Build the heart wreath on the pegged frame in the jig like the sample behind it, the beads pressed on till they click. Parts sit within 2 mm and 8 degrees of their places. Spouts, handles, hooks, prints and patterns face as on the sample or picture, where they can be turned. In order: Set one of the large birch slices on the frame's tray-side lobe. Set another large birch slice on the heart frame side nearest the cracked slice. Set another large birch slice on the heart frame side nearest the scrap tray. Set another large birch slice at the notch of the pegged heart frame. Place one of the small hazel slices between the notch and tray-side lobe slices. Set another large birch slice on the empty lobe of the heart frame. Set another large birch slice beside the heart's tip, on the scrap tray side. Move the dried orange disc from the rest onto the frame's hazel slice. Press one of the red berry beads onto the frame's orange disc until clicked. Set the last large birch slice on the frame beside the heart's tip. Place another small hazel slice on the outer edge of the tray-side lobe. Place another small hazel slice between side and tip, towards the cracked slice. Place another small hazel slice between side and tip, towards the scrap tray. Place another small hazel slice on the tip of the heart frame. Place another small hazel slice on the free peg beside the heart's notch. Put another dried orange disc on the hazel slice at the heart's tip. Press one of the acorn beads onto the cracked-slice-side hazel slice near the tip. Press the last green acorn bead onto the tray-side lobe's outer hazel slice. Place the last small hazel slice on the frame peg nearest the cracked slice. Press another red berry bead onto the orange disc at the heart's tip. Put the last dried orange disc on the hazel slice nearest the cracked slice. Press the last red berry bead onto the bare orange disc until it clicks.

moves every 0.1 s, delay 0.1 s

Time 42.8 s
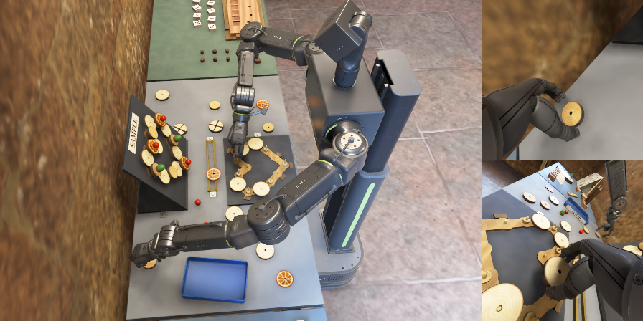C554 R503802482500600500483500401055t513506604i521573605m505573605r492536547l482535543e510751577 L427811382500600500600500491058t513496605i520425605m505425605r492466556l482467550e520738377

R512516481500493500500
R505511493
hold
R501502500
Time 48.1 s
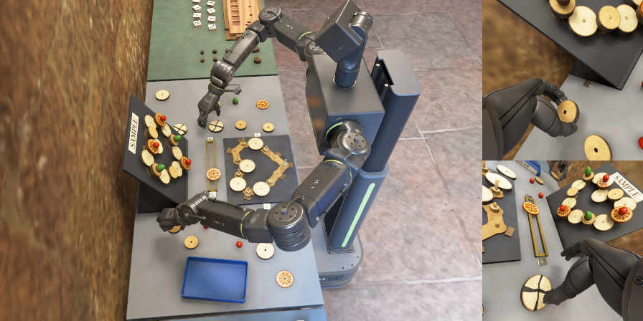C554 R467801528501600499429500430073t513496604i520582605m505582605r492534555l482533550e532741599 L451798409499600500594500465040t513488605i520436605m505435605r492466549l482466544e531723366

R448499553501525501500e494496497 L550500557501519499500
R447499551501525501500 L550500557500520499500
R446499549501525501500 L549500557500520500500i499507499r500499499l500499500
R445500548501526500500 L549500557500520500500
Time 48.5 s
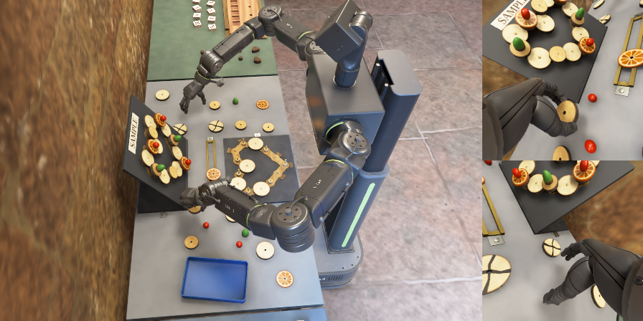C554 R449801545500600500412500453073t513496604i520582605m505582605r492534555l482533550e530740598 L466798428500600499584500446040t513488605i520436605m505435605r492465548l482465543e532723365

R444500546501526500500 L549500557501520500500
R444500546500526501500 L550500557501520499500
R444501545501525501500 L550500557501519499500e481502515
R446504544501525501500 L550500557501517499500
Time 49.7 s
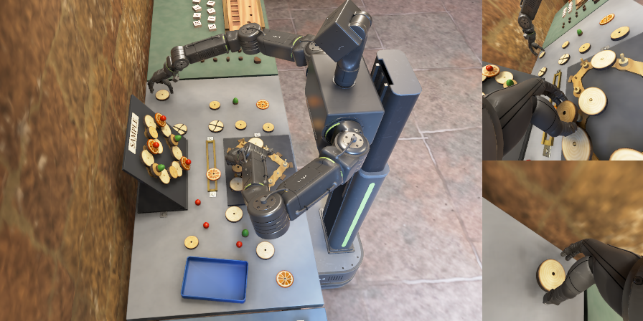C554 R415810573500600500400500509073t513496604i520582605m505582605r492534555l482533550e511747580 L499801466500600500557500418039t513488605i520437605m505435605r492465547l482465543e519730377

L501500500
hold
hold
hold
R502499498 L501499498t500484497i500506499r499499499
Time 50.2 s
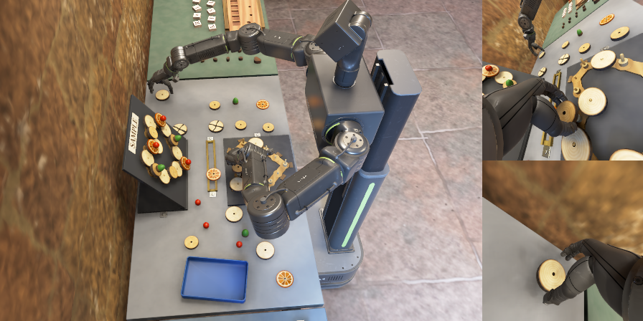C554 R415811573500600500400500509073t513496604i520582605m505582605r492534555l482533550e511748580 L499801467500600500557500418039t513488605i520437605m505435605r492465547l482465543e519730377

Re497497498
hold
R501498499 L501500499
R501498499
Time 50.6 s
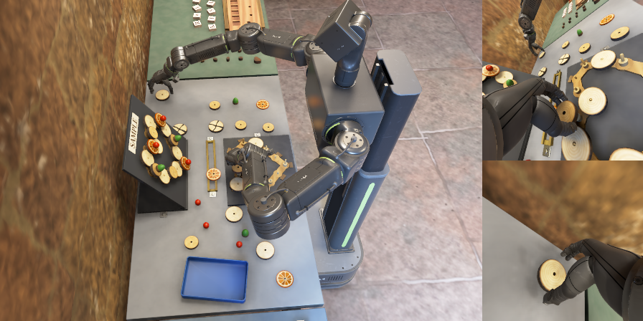C554 R415811573500600500400500509073t513496604i520582605m505582605r492534555l482533550e511747580 L499801466500600500557500418039t513488604i521437605m505435605r491464547l482465543e519730377

hold
hold
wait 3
L501500500
L502502501
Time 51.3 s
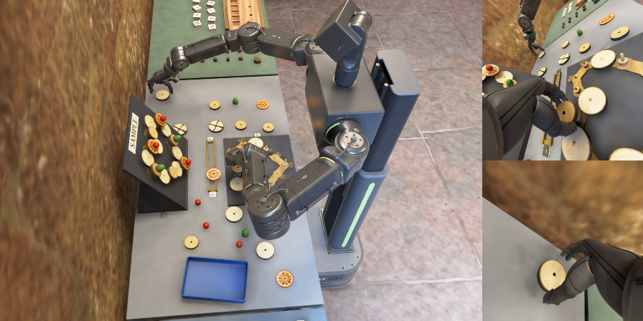C554 R415811573500600500400500509073t513496604i520582605m505582605r492534555l482533550e511746580 L499801466500600500557500418039t513487604i521437605m505435605r491464547l482465543e519730377

L503504502
L503505502
L502506501
L501506500
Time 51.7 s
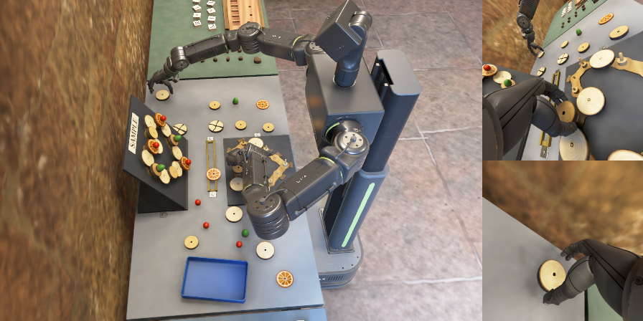C554 R415811573500600500400500509073t513496604i520582605m505582605r492534555l482533550e511746580 L499802467500600500557500418039t513487604i521437605m505435605r491464547l482465543e519732377

L501507499
L501506499
L501506499
L501506499
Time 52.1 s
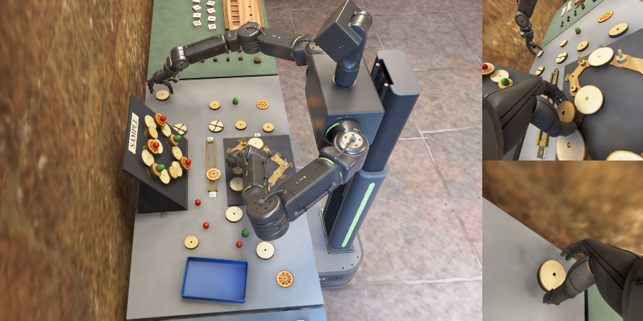C554 R415811573500600500400500509073t513496604i520582605m505582605r492534555l482533550e511746580 L499805467500600500557500418039t513487604i521437605m505435605r491464547l482465543e519734377

L501507499
L501507499
L501507500
L501507500
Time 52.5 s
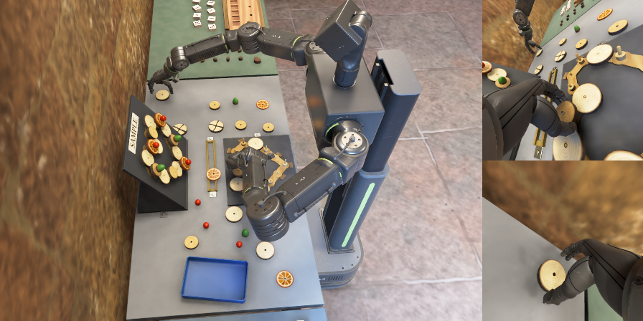C554 R415811573500600500400500509073t513496604i520582605m505582605r492534555l482533550e511746580 L499807467500600500557500418039t513487604i521437605m505435605r491464547l482465543e519736378

L501505500
L501503499
hold
hold
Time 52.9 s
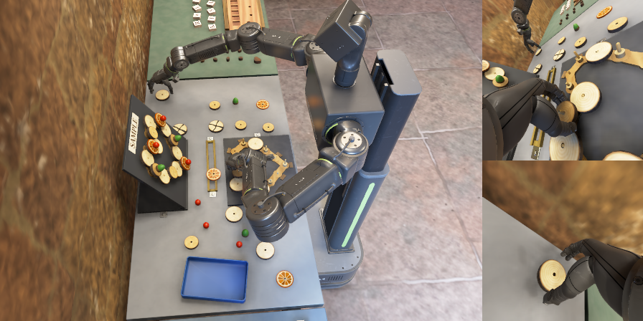C554 R415811573500600500400500509073t513496604i520582605m505582605r492534555l482533550e511746580 L499809467500600500557500418039t513487604i521437605m505435605r491464547l482465543e519737378

hold
R501506499t500503500i500498500m500498500 Lt501488498i499505499m500507498
R501512499t500505500i500496500m500495500 L501500500t500496500i500502500m500502500
R501514499t500505500i500496500 Lt500501500i500499500m500499500
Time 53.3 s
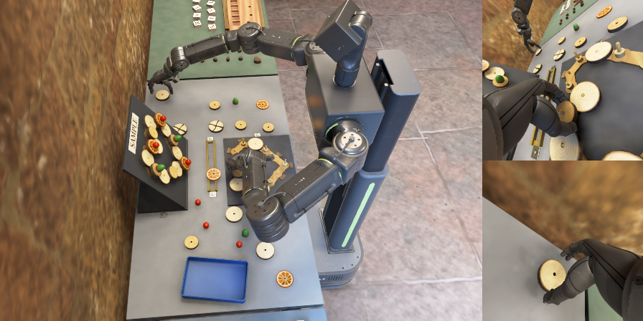C554 R415812573500600500400500509069t513499605i520580606m505580605r492534555l482533550e510747579 L499809467500600500557500418040t513488604i521437605m505434605r491464547l482465543e519737378

R501511499t500505500i500496500m500495500 Lt500501500i500498500
Rt500505500i500496500m500495500 Lt500502500i500498500m500498500
R502502499t500505500i500496500m500495500 L501498499t500502500i500497500m500498500
Rt500505500i500496500m500495500 L501492499t500505500i500493500m500494500r500501501l500501501
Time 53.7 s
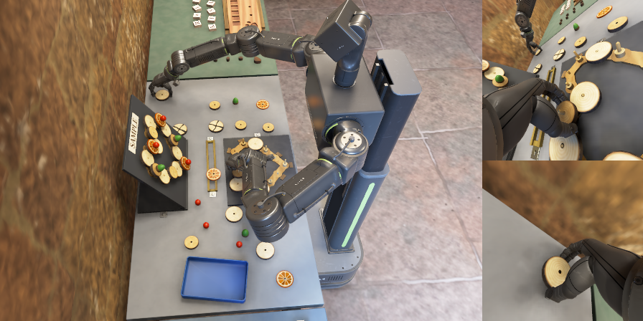C554 R415815573500600500400500509058t513504604i520575606m505575605r492534555l482533550e510749578 L499809467500600500557500418044t513490604i521435605m505432606r491464547l482465543e519737378

Rt499500500i500496500m500499500 L501484499t500510500i500488500m500490500l500500502e499485499
Rt500501500i500501500 L501470497500499500500t500513500i499485500m500487500r500502505l500501503
R502498499t500507500i500498500m500497500r500500499 L499460492500498500500t500510500r500501504l501502505
R502493499t501514499i500496500m500494499r500500497l501500498 L495455478500494500500l501501503
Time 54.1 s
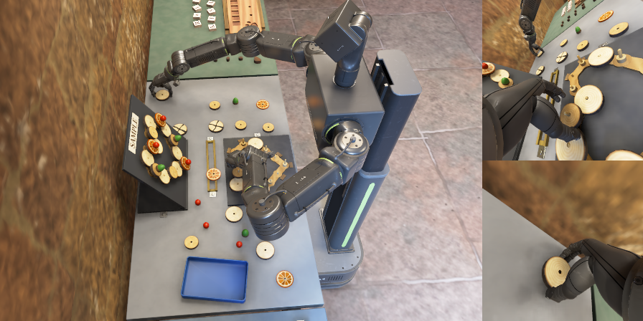C554 R415815573500600500400500509058t513504604i520575605m505575605r492534555l482533550e510749578 L499801466500600500558500419070t513502605i520419606m505420606r491466551l481466546e519731376

R502486499t501517499i500493500m500492499 L491458463500491500500r500500505l500500502
R502471498i500493500 L488470448500487500500l500500501e542477464
R503457496501498500500t500516499i499491500m500490499r500500498l501500498 L486483438500484500500r500501503l500500501e549486462
R506445491501496500500r500500498 L484494432500481500500r500500501
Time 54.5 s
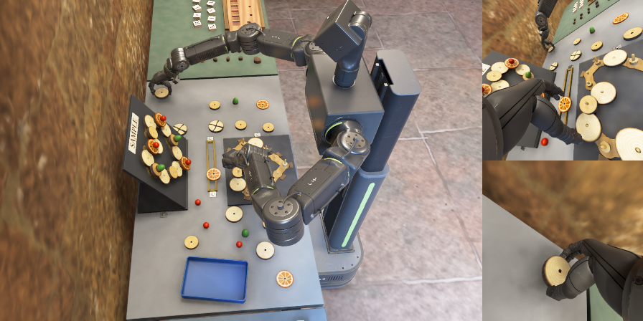C554 R415808573500600500400500508055t513507604i520574605m505574605r492534552l483533548e511746581 L495790452500600500568500427073t513504605i520418605m505418606r491466555l482466548e532722366

R511441482500493500500r499500498l500500498 L483499430500479500500l501500501
R519450468500491500500t501516499m500491499r499500498l500500498 L483500430499479500500
R526464455500488499500e513484515 L483501431499480500500
R532480445500486499500r500501498l500500498e511489512 L484503436499483500500l500501501
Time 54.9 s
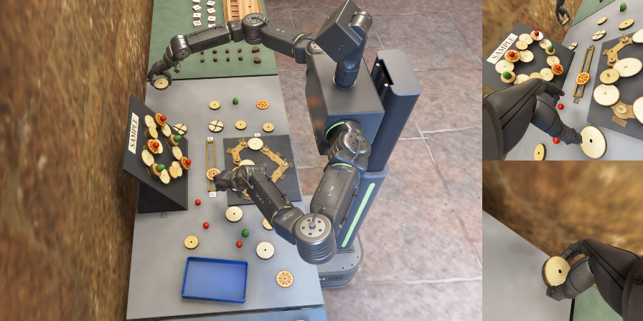C554 R420792564499600501400499499055t513506604i520574605m505574605r491534550l482533545e515739587 L489789429500600500583500444073t513504605i520418605m505418606r491466555l482466549e549724356

R535491440499484499500 L486505443499486500500
R537497438499483499500 L490508458499489500500
R537500438499483499500r500501498l500501499 L494509473
R537500437500484500500 L498507487500496500500
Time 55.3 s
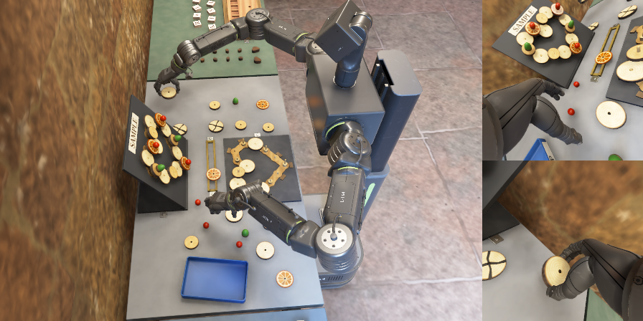C554 R431789545500600501402500481055t513506604i520574605m505574605r492535548l482533544e518737589 L485792413500600500590500456073t513504605i520418605m505418606r491466555l482467550e558726353

R537501438499485500500
R534503442499487500500e493503493
R531505449499489499500e491503491
R523507462500492499500e491502491
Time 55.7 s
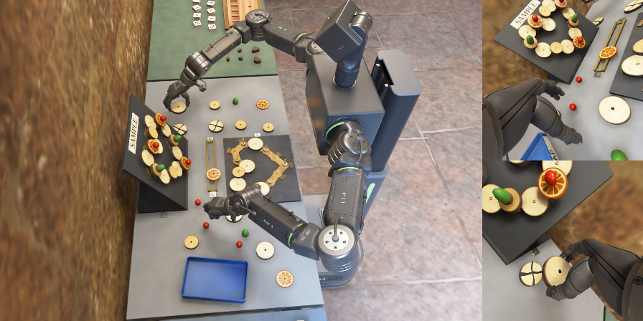C554 R442790525499600500406499467055t513506604i520574605m505574605r492535547l482534543e516738588 L485793412500600500591500457073t513504605i520418605m505418606r491466555l482467550e559727353

R515509475500495499500
R508507487
R504504495
R502501499499499500500
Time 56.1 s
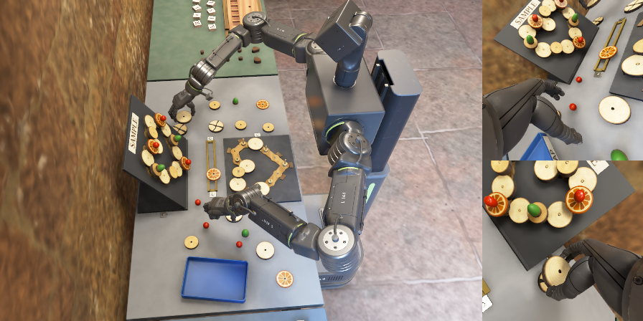C554 R446792519500600501407500463055t513506604i520574605m505574605r492535547l482534543e515739586 L485793412500600500591500457073t513504605i520418605m505418606r491466555l482467550e559727353

hold
hold
hold
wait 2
R501500502 L500499501
